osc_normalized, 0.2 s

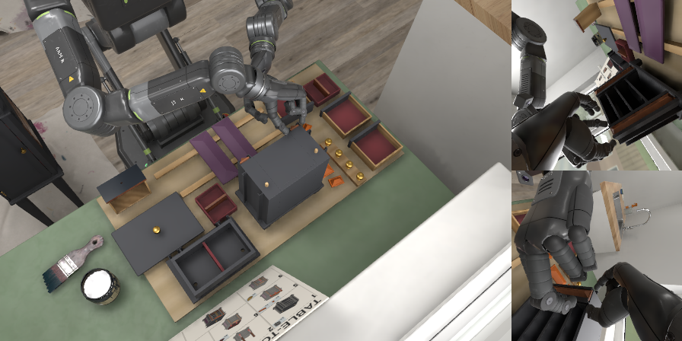R 589 70 1000, 57 0 -82, -1 100 -1, 19, tips 15 23 123, 15 70 125, 7 45 63, -10 42 56, -22 42 51. L 527 69 988, 100 0 -5, 0 100 0, 62, tips 15 -8 124, 24 -86 126, 6 -86 125, -10 -40 65, -22 -39 60. Base. Camera 967 -325 1887, -34 26 -90, 59 81 1

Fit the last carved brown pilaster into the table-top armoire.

[0.001, 0.002, 0.000, -0.003, 0.002, -0.001, 0.57, 0.000, 0.000, 0.000, 0.000, 0.000, 0.000, 0.000, 0.000, 0.000, 0.000, 0.000, 0.000, 0.000, 0.000, 0.000, -0.020, -0.114, -0.105, -0.001, 0.177, 0.007, -0.31, 0.000, 0.000, 0.000, 0.000, 0.000, 0.000, 0.000, 0.000, 0.000, 0.000, 0.000, 0.000, 0.000, 0.000, 0.000, 0.000, 0.000, 0.000]
